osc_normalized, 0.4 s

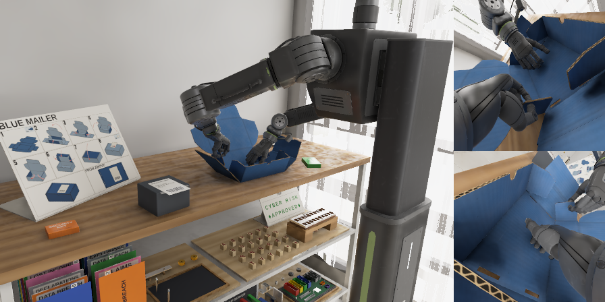R 492 -82 4, 6 -12 -99, 18 98 -11, 0, tips 54 80 67, 19 68 88, 4 70 93, -11 66 89, -26 58 77. L 550 90 63, 20 1 -98, -7 100 0, 0, tips 15 -31 90, 16 -43 90, 5 -37 59, -8 -34 53, -18 -33 48. Base. Camera -535 965 487, 74 -62 -27, -64 -77 2

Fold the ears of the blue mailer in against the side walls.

[0.000, 0.000, 0.000, 0.000, 0.000, 0.000, 1.00, 0.000, 0.000, 0.000, 0.000, 0.000, 0.000, 0.000, 0.000, 0.000, 0.000, 0.000, 0.000, 0.000, 0.000, 0.000, -0.049, 0.004, -0.012, 0.007, 0.033, -0.002, 1.00, -0.002, -0.006, 0.000, 0.003, 0.007, -0.003, 0.000, -0.002, -0.015, 0.000, 0.000, -0.007, -0.003, -0.001, -0.014, 0.000, 0.000, 0.000]
